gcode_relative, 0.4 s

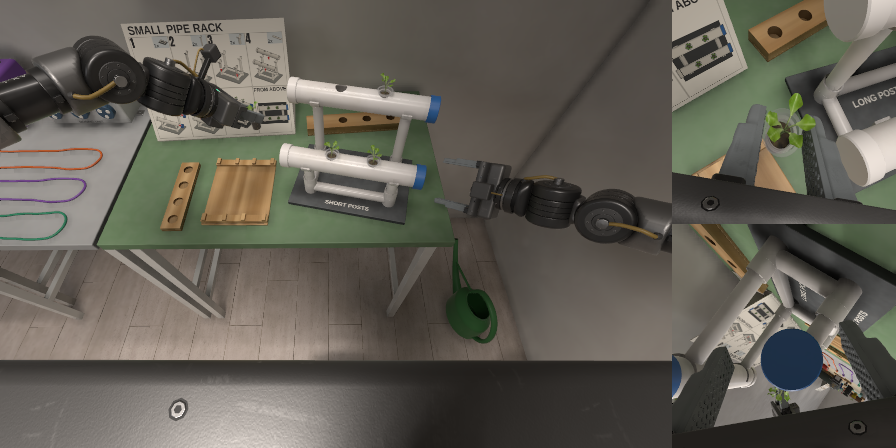R 559 -248 127, 60 68 -42, -68 14 -72, 80. L 695 191 202, 54 -49 -69, -68 -73 -1, 28. Base. Head 0 59. Camera 119 0 664, 52 0 -85, 0 -100 0

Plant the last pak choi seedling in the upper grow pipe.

T2 G91 G1 X-9.8 Y-79.4 Z60.2 A0.2 B-0.1 C-15.3 S26.0
